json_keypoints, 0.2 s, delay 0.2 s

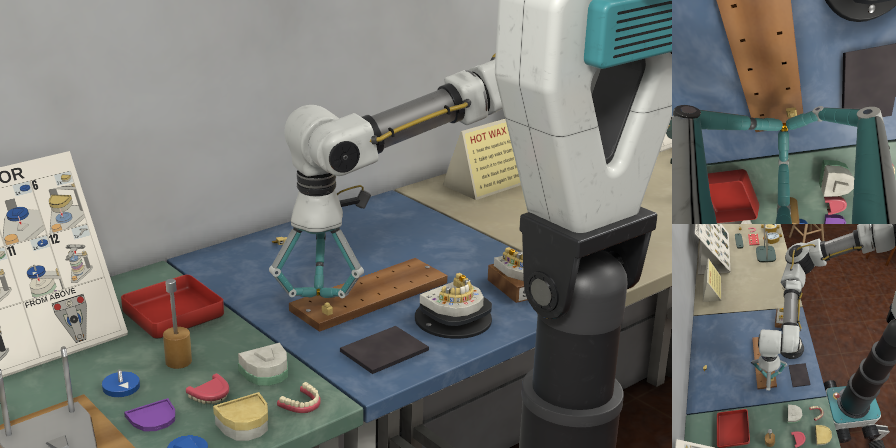R 511 30 27, 0 0 -100, -79 62 0, 6, tips 0 -9 166, 9 5 167, -9 4 167. Base. Camera -753 879 869, 74 -52 -42, -58 -82 -1
{"arm": {"points": [510.1, 30.1, 146.5, 521.1, 21.8, 26.6, 500.3, 38.1, 26.5], "thumb": [0.0, -9.0, 166.2], "index": [8.9, 4.9, 167.1], "middle": [-8.7, 4.4, 166.8]}, "base": [0.0, 0.0, 0.000]}

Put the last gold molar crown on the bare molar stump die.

{"arm": {"points": [498.1, 20.5, 140.5, 506.2, 15.5, 20.5, 488.8, 25.4, 20.6], "thumb": [0.0, -7.2, 165.4], "index": [5.5, 3.3, 165.2], "middle": [-5.7, 2.8, 165.2]}, "base": [0.0, -0.1, 0.000]}
